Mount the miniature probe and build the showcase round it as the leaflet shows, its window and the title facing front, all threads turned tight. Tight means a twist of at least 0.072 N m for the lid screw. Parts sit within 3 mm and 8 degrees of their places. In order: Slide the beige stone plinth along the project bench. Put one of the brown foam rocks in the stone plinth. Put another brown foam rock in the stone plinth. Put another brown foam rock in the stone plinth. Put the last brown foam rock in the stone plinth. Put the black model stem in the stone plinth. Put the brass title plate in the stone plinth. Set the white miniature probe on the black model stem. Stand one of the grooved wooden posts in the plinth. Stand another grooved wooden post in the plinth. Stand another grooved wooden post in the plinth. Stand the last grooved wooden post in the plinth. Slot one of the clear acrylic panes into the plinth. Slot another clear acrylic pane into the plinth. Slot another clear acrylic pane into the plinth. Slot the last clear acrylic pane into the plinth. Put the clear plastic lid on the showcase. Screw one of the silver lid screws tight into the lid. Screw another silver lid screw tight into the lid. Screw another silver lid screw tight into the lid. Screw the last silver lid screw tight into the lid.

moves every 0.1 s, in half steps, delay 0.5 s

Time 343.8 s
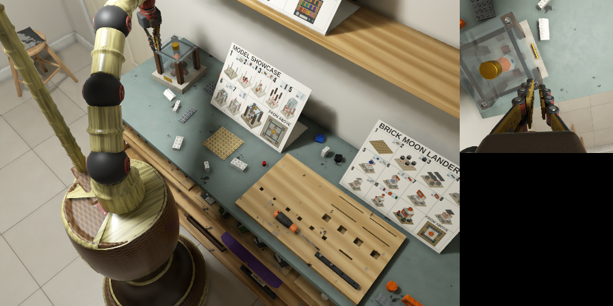C554 R409776604500600500418500443015e404676503

hold
R496494494500450500500
R494492492500400500500
R494492492500378500500
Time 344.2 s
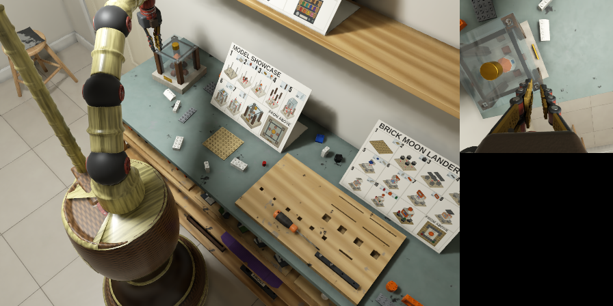C554 R409776604500600500418500443015e404676503

R498492490500376500500
R500494490500374500500
R500496490500376500500
R502496490500376500500
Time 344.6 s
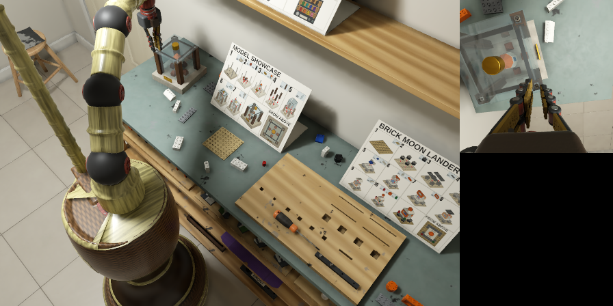C554 R409776604500600500442500418015e403676503

R502496490500376500500
R504494492500376500500
R506496492500376500500
R506496494500374500500
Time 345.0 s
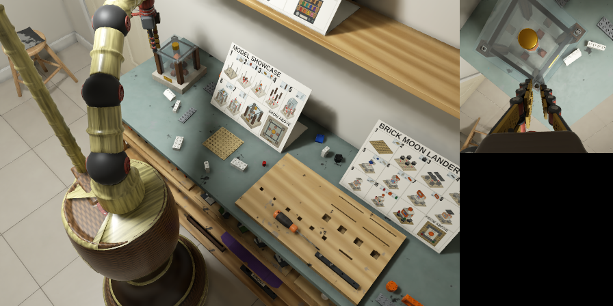C554 R409776603500600500527500404015e403674501

R506496496500374500500
R506496498500376500500
R506496498500376500500
R506496498500376500500
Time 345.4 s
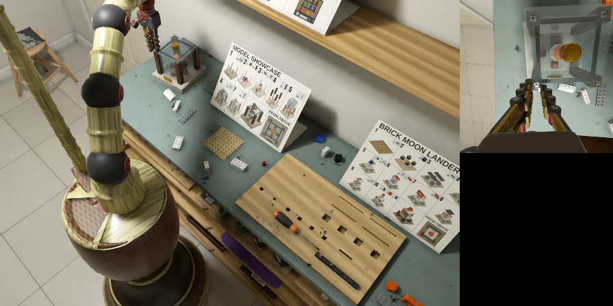C554 R410776602500600500592500461015e404673501

R504496500500376500500
R502496502500376500500
R502496504502374500500
R500496504502374500500
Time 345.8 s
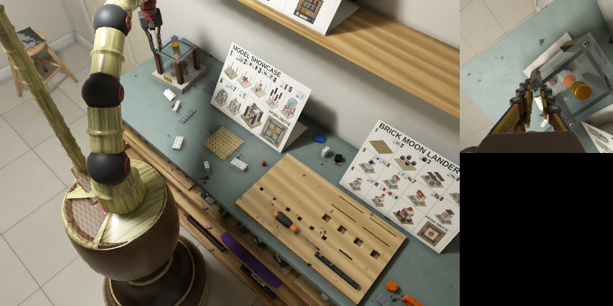C554 R411776602500600500588500548015e404674501

R498496504502376500500
R496496502500376500500
R496498502500376500485
R496500502502376500500
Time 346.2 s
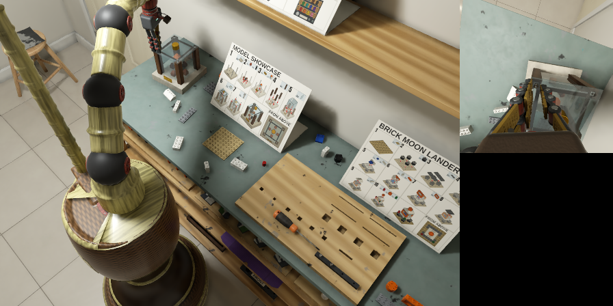C554 R412776603500600500517500599015e405675502

R494498500502384500500
R496496498502424500500
R498496498500470500500
hold
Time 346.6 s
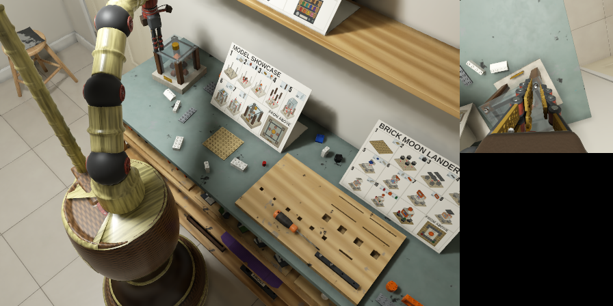C554 R411776604500600500433500574015e405676503

hold
hold
hold
R502496496502550500500
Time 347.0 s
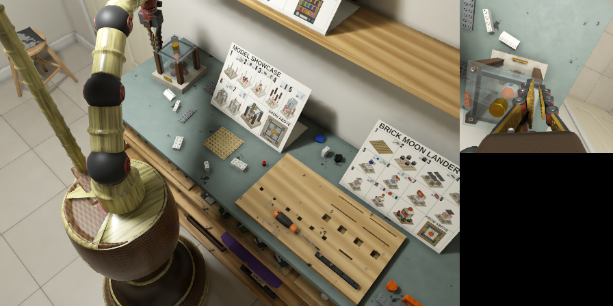C554 R411776605500600500404500527008e404676503

R504496494500600500500
R504496492500624500500
R502496492500626500500
R502496492500626498500
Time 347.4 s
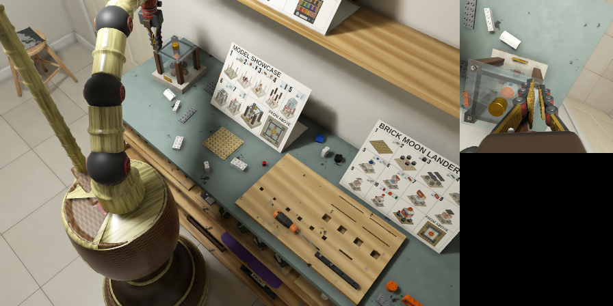C554 R411776605500600500404500528007e404676503

R500496492500624500500
R498496492500624500500
R496496492500626500500
R494496494500626500500
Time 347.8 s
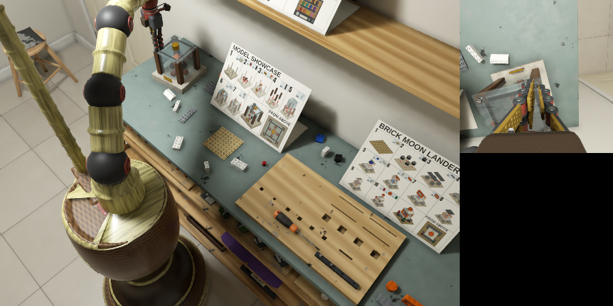C554 R412776604500600500452500588007e405675502

R494496494500624500500
R494496496500624500500
R492496498502626500500
R492496500502626500500
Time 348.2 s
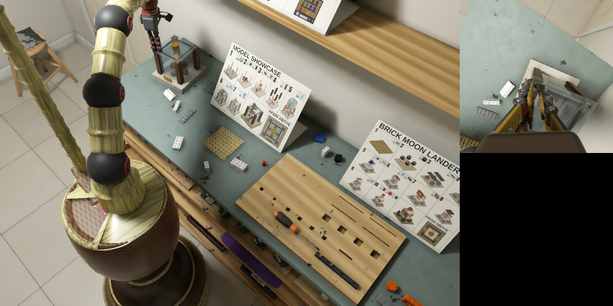C554 R412776602500600500539500592007e405674502

R494496500502626500500
R494496502502624502500
R494496504502624500500
R496496506502626500500
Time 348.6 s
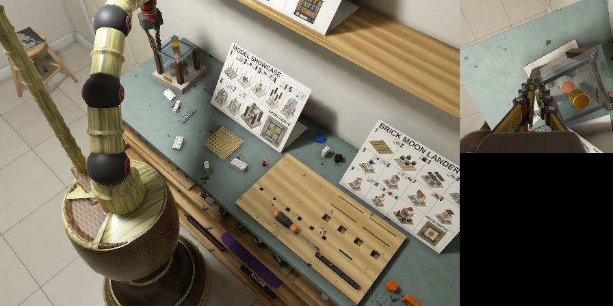C554 R411776601501600499596500527007e404674501

R498496506502626500500
R500496506502624500500
R500496506502624498500
R502496506502626498500
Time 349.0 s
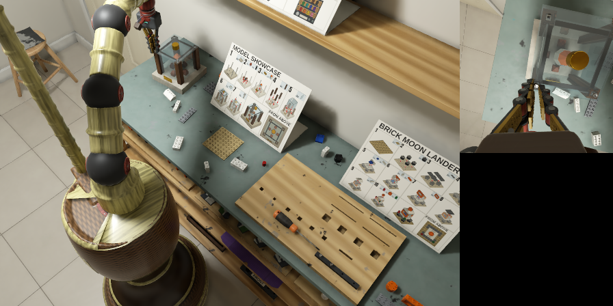C554 R409776601500600499581499442007e404674501

R504496506502626498500
R506496504502624500500
R506496502502616500510
R504496500502576498507
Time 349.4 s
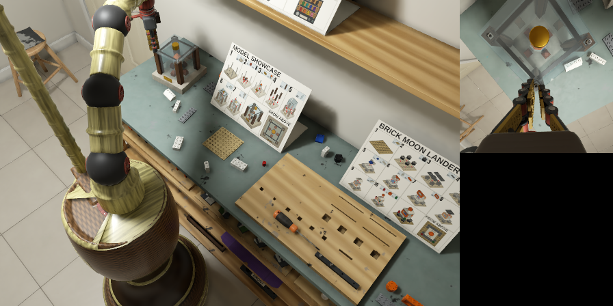C554 R408776603500600499505499400007e403675502

hold
hold
R500498498500500500500
R500498496
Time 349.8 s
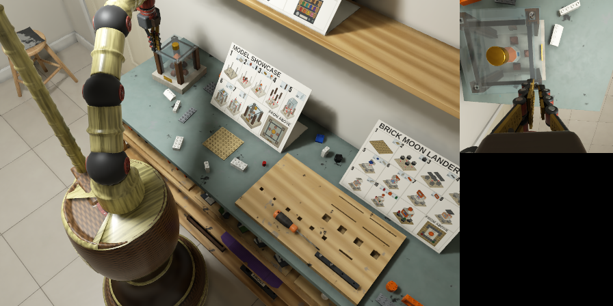C554 R409776604499600500426499432007e404676503

hold
hold
R498494494500450500500
R496492492500400500500
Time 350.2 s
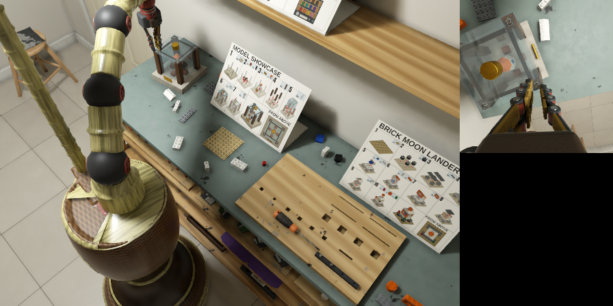C554 R409776605500600500418500443014e404676503

R494492490502376500500
R496492490502376500500
R498494490500376500500
R500494490500376500500
R502498490500374500500
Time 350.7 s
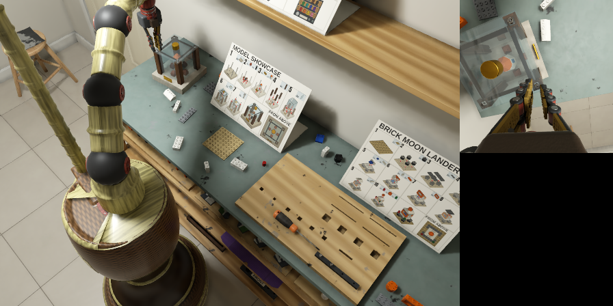C554 R409776604500600500433500426014e404675503

R504496490500374500500
R504496490500376500500
R504496492500376500500
R506496494500376500500
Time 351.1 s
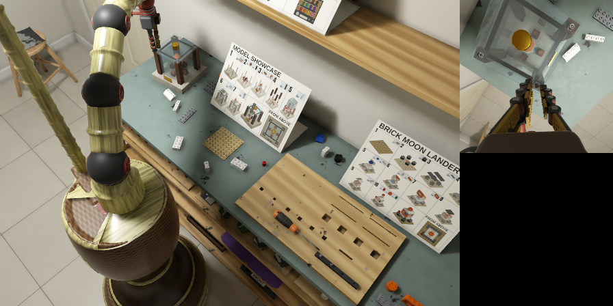C554 R409776603500600500516500401014e403674501

R508496496500376498500
R506496498502376500500
R504496498500376500500
R506496500500374500500
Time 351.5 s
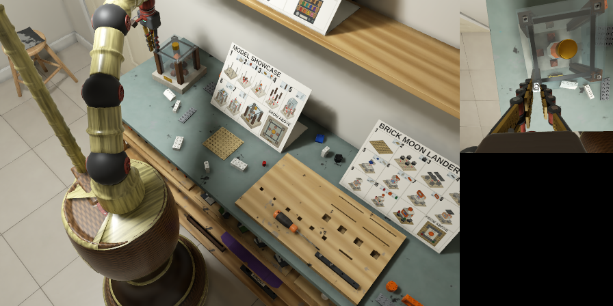C554 R409776602500600500587500451014e404673501

R504496502500374500500
R504498502502376500500
R502496502502376500500
R500494502502376500500
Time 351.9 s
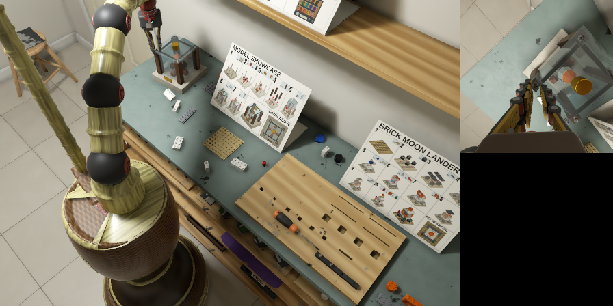C554 R411776602499600500593500538014e404673501

R498494504500376500500
R496496504502376498500
R496498504502374500485
R494500500500374500500
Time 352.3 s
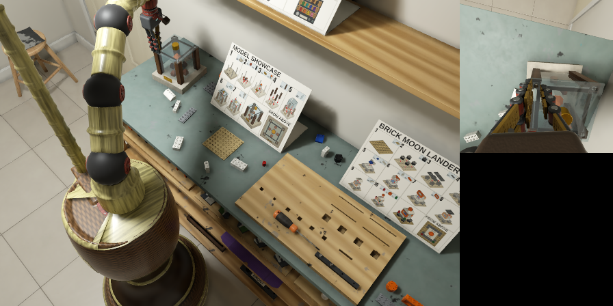C554 R412776603500600500528500596014e405674502

R496500500500384500500
R496500498502426500500
R498496498502472500500
hold
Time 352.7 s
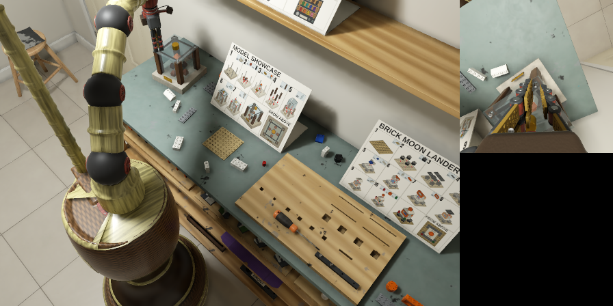C554 R411776604500600500442500582014e405675503

R500496496500500500500
Re499524512
hold
hold
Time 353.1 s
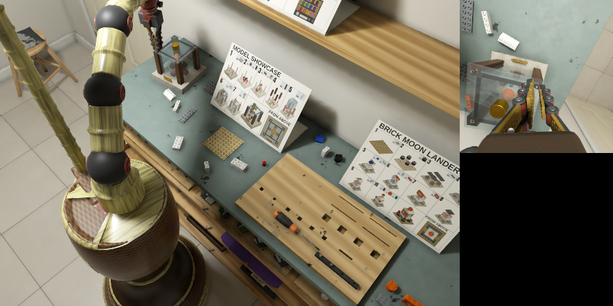C554 R411777605500600500404500528008e404676503

hold
R502496496500550500500
R504496494500600500500
R504498492500622500500
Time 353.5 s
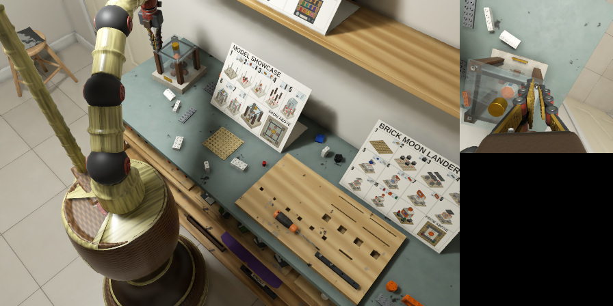C554 R411777605500600500404500528007e404676503

R502498492500624500500
R502498492500624500500
R500498490500624500500
R498498492500624500500
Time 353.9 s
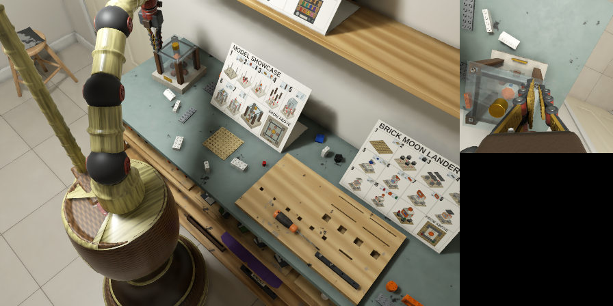C554 R411777604500600500413500549007e405676503

R496498492498626500500
R494498494500626500500
R494498494500624500500
R494498496500624500500
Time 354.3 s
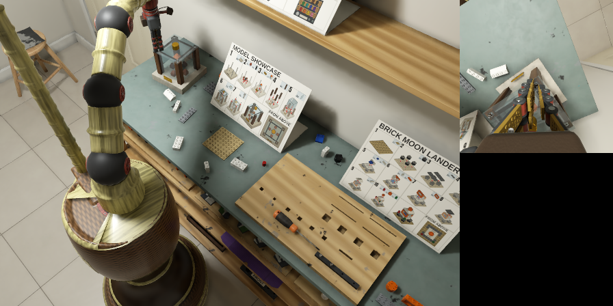C554 R412777603500600500483500599007e405675502

R492498498500624502500
R492498498502624500500
R492498500502624500500
R494498502502626500500
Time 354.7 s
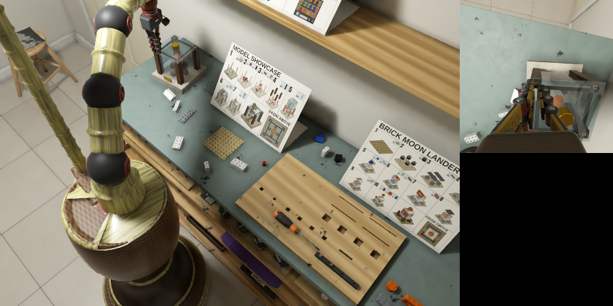C554 R412777602500600500567500574007e404674501

R494498504502626502500
R496498504502624500500
R498498506502624500500
R498498506502624500500
